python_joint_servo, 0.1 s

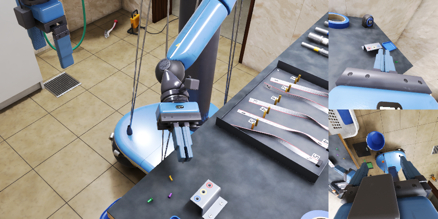R joints -32 30 78 0 -108 32, 528 65 246, 0 0 -100, 0 -100 0, 94. L joints 1 -10 70 -94 -46 -56, 448 385 80, 61 73 -31, 79 -59 15, 6. Torso joints 819. Camera 806 641 645, -54 -48 -70, -67 75 0
right.servo_j([-0.560, 0.527, 1.353, 0.000, -1.880, 0.560])
right.gripper.move(0.094)
left.servo_j([0.025, -0.169, 1.217, -1.637, -0.802, -0.979])
left.gripper.move(0.006)
torso.move(0.819)

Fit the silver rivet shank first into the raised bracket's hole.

left.servo_j([0.019, -0.120, 1.099, -1.787, -0.848, -0.972])
left.gripper.move(0.000)
